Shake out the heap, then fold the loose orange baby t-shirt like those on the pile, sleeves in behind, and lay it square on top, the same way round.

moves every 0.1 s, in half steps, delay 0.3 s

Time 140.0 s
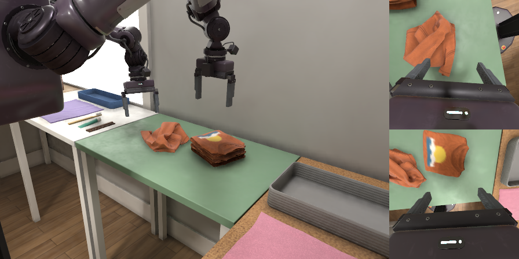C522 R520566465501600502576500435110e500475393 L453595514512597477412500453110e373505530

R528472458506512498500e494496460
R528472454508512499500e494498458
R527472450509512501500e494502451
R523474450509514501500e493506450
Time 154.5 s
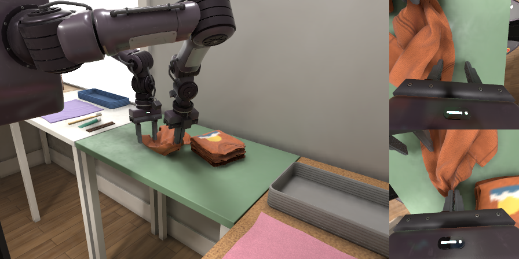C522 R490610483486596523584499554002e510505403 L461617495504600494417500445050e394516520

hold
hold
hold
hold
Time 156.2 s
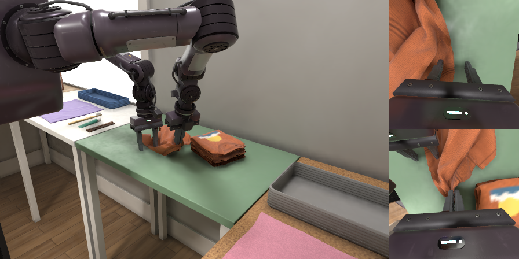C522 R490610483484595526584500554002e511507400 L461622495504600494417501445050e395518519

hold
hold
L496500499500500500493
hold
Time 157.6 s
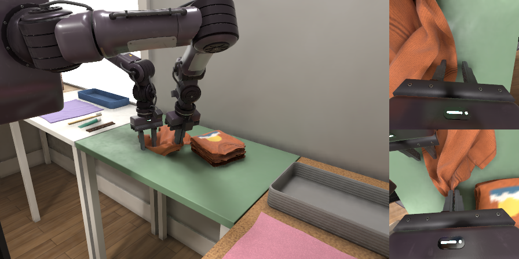C522 R490610483483595526584500554002e511507400 L461622495504600495417500444028e395518519

hold
hold
L496502499500500500494
hold
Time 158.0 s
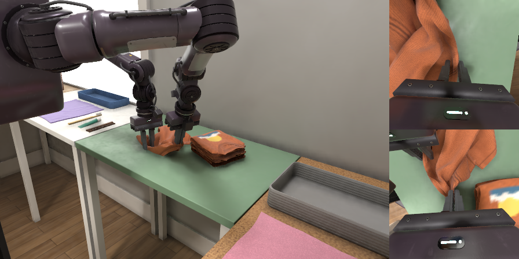C522 R490610483483595526584500554002e511507400 L461622495504600495417501444019e395518519

hold
hold
hold
hold
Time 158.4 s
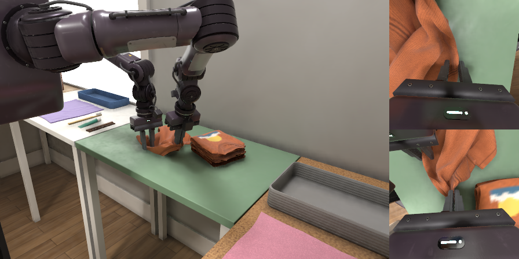C522 R490610483484595526584500554002e511507400 L461622495504600495417501444021e395518519

L496502499499500503495
hold
L495502498500500500495
hold
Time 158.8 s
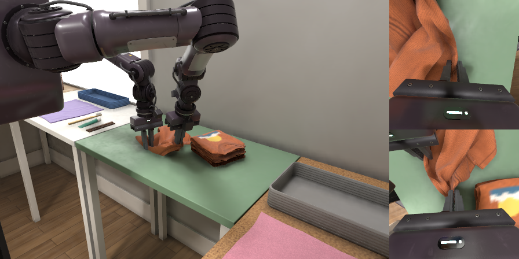C522 R490610483483595526584500554002e511507400 L461622495504600495417500444006e395518519

hold
L497504499
hold
hold
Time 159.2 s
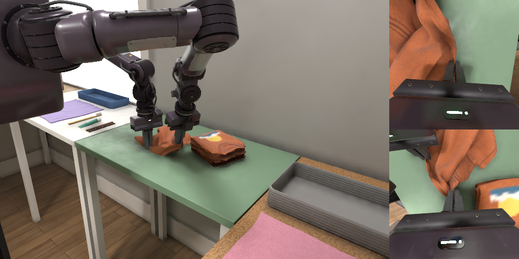C522 R490610483483595526584500554002e511507400 L461623495504600495417501444003e395518519

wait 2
R496492499497506499500 L491492503
R493486498494512500500 L486480509
R489482500491514499500 L484472514498498501500
R488478502491516499500 L482466515
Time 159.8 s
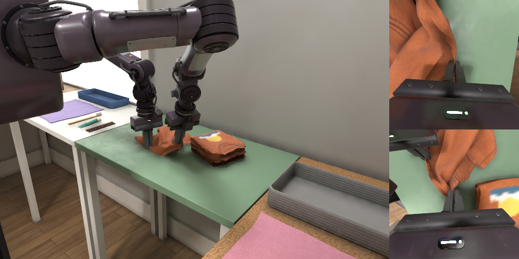C522 R490610483484595526584500554002e511507400 L461622495504600495417500444003e395518519

R488476502491518499500 L481462517500498500500
R490474501489520500500 L481458517500498500500
R488470502487522498500 L478456521
R487466505487522498500 L479454524500496500500
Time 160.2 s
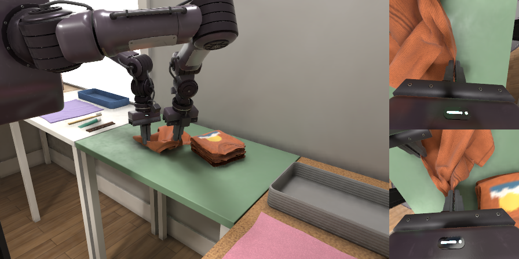C522 R488606483487597522590502543002e510505403 L458616498504600494418500443003e390514522

R486462509490524497500 L477450525
R484458510493528498500 L476448528504498501500
R483452512495530498500e489476523 L475444532506498500500e475462507
R484448516496530495500 L474442535506496500500e472458505
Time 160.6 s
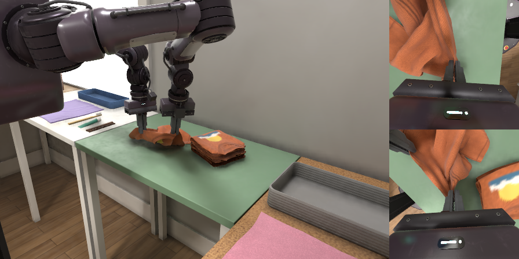C522 R486600484491598515596505528002e509502407 L454607503504600494419500441003e384508526

R483444519496530495500 L471440538506496500500
R481442519494530496500 L471438540506498500500e469456502
R482438521494530496500e476464536 L475436538506498500500e473446495
R483438519494532496500e468452537 L475436538506498500500e474450492
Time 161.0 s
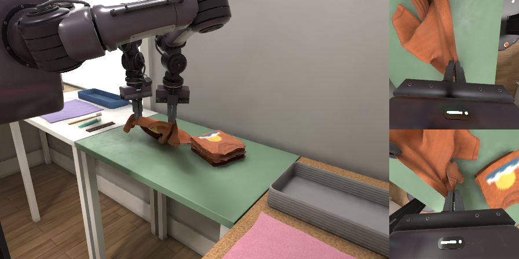C522 R483589487497599513600503505002e506496412 L449594510505600499420503440003e376500528

R489436517494532496500e465448533 L479436537507496502500e477448489
R490436514494532496500e463446528 L482436534507496502500e482448485
R494438513499532496500e464450519 L485436531508498499500e483458487
R498438513502530495500e467452507 L489436529508498497500e481460483
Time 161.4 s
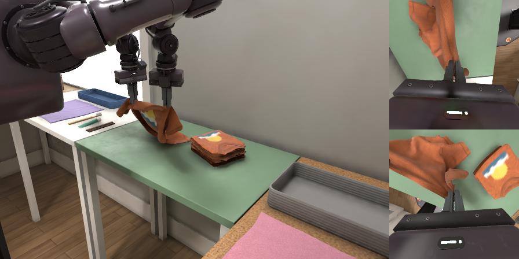C522 R479576492502600510598500481002e500487418 L444580519506600503421506439003e369488527

R503438514505530496500e475462500 L493436528508498497500e485456480
R503438514508530497500e480472498 L495438527509498497500e485462482
R505440513508528497500e478466497 L496440525509496495500e487472486
R507442514508526497500e474466498 L496440525507496495500e487474488
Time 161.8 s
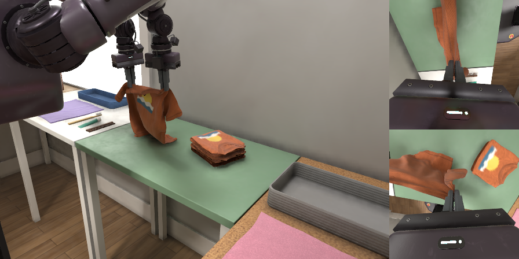C522 R477562497506599509591498459002e493476420 L442566525508599507423511438003e364478523

R507444514508526497500e479474501 L496442525508498497500e492466477
R508446512508526497500e482482502 L497446522508498497500e495466474
R512448511508524497500e482484504 L500448519507498495500e497474480
R512452511506522498500e478478503 L500450519508498497500
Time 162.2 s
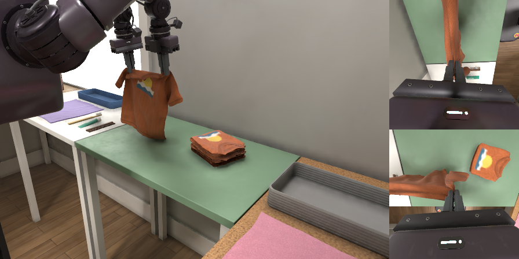C522 R478549501509599515581501441002e489470418 L442553530512599512424517437003e360471519

R512454511506520498500e472474504 L500454519508498497500
R512458509505520496500e474478505 L501458515506498498500
R511462507503518497500 L502462512506498498500
R512468504503514497500 L502468512506498498500
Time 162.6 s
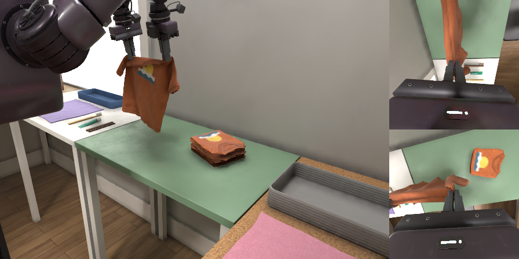C522 R479538504512598518569505428002e484465418 L442542534514598516425522437003e358466515

R511482500502508499500 L501482508
R507494495 L499494503
hold
hold
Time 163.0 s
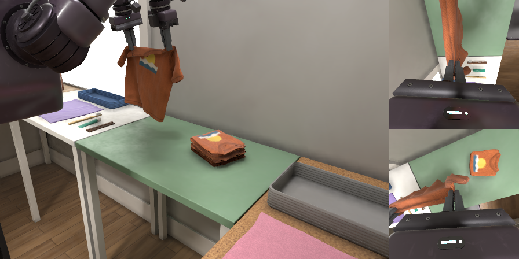C522 R480531507516597520560507420002e482462418 L443534537517597519426525437003e357464514

hold
hold
hold
hold
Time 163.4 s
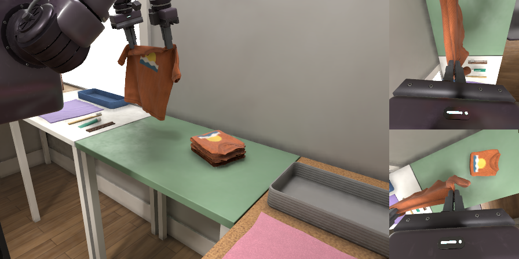C522 R481530507515597520559507420002e482462418 L444534537517597519426525437003e357464514

hold
hold
hold
hold
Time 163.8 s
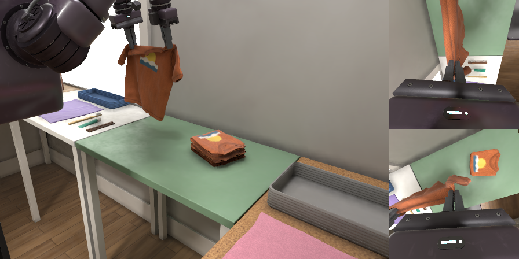C522 R481530507515597520559507420002e482462418 L444534537517597519426525437003e357464514

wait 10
R503496497498492494500 L503496497503498501500
R505488502495484491500e475484507 L512486498e525486481
R525466523495488493500e457482523 L529466522503498501500e543478466
R540450541e455492541 L539448544e560484464
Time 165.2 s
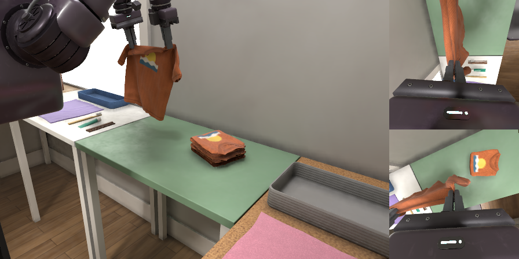C522 R481530507515597520560507420002e481462418 L444534537517597519426525437003e358464513

R532464531 L527464535
R511492507 L508492512
R485522476 L480522479
R466542451 L461542454
